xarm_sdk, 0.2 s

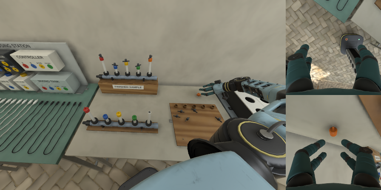R 357 -704 875, 69 12 -72, -17 99 1, 37, tips 19 -27 131, 19 27 131, -19 27 131, -19 -26 131. L 328 375 1068, 0 0 -100, 0 -100 0, 112, tips 19 66 131, 19 -66 131, -19 -66 131, -19 66 131. Base. Head -29 47. Camera 121 -40 1389, 59 -33 -73, -49 -87 0
right.set_servo_cartesian([357.5, -704.4, 875.3, 179.5, 44.1, -170.8])
right.set_gripper_position(283)
right.move_thumb(18.8, -26.7, 131.3)
right.move_index(18.6, 26.6, 131.4)
right.move_middle(-18.6, 26.6, 131.2)
right.move_ring(-18.6, -26.2, 131.2)
left.set_servo_cartesian([328.0, 374.6, 1068.5, -179.9, 0.1, 0.0])
left.set_gripper_position(850)
left.move_thumb(18.6, 66.1, 131.0)
left.move_index(18.6, -66.1, 131.1)
left.move_middle(-18.6, -66.1, 131.0)
left.move_ring(-18.6, 66.1, 131.0)
base.move(0.0, 0.0, 0.0)
head.move(-29.4, 46.9)

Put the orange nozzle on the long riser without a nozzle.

right.set_servo_cartesian([359.5, -704.2, 865.0, 180.1, 44.9, -170.5])
right.move_thumb(18.8, -26.2, 131.4)
right.move_index(18.6, 26.4, 131.5)
right.move_middle(-18.6, 26.5, 131.5)
right.move_ring(-18.6, -26.6, 131.3)
left.set_servo_cartesian([327.9, 374.7, 1068.4, -179.9, 0.1, 0.0])
base.move(0.0, 0.2, 0.0)
head.move(-29.3, 46.9)
